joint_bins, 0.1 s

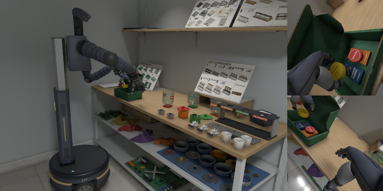R joints 65 75 -92 117 70 -32 15, 447 -253 908, -8 11 -99, 83 56 0, 96, tips 15 -12 123, 21 106 124, 4 106 126, -12 107 122, -28 103 103. L joints 13 12 -38 119 -10 -93 19, 462 94 889, 6 25 -97, -97 24 0, 51, tips 15 -15 124, 20 -81 125, 4 -80 125, -12 -75 122, -28 -76 109. Torso joints 756. Base. Camera -178 -1884 1354, 38 89 -26, 92 -39 2

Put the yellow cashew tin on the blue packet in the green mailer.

128 128 128 128 128 128 128 255 128 128 128 128 128 128 128 128 128 128 128 128 128 128 128 124 129 127 123 126 137 131 95 128 128 128 128 128 128 128 128 128 128 128 128 128 128 128 128 128 128 128
